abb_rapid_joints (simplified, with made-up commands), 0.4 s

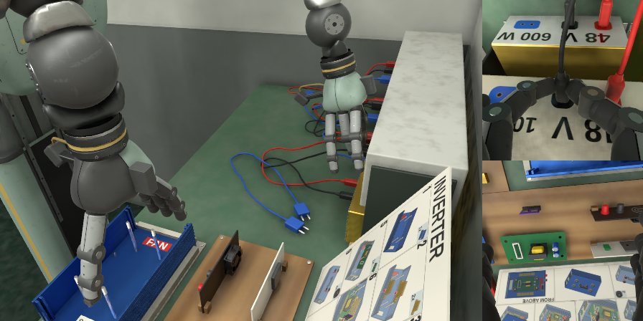R joints 124 50 -125 116 -74 15 62, 472 -282 216, 0 0 -100, 0 100 0, 126, tips 0 -75 145, 23 74 147, 0 74 147, -23 74 147. L joints 99 26 -110 82 -60 -3 52, 679 123 155, 33 -10 -94, 10 99 -7, 6, tips 0 12 143, 23 -77 145, 0 -12 146, -23 -78 145. Torso joints 776. Base. Camera 759 -521 567, -38 73 -57, 91 42 -7
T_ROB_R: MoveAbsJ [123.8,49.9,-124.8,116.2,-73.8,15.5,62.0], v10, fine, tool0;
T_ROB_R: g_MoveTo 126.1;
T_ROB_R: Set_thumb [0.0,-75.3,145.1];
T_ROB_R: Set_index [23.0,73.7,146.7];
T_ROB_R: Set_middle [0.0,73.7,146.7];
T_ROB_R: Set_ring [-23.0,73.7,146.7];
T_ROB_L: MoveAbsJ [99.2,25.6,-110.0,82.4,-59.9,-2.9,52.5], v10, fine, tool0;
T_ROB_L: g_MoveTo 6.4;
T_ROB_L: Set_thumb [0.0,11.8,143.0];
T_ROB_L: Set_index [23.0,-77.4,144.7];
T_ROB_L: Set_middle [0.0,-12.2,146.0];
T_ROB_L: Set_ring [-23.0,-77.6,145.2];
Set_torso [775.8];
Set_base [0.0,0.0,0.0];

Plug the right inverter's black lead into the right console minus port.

T_ROB_R: MoveAbsJ [124.0,50.2,-124.7,116.6,-73.9,15.4,62.2], v20, fine, tool0;
T_ROB_L: MoveAbsJ [99.4,26.8,-109.6,85.5,-60.2,-4.7,54.1], v40, fine, tool0;
T_ROB_L: g_MoveTo 0.0;
T_ROB_L: Set_thumb [0.0,-17.9,125.2];
T_ROB_L: Set_index [23.0,-77.5,144.6];
T_ROB_L: Set_middle [0.0,34.6,109.1];
T_ROB_L: Set_ring [-23.0,-78.3,145.2];
Set_base [0.9,0.0,0.0];
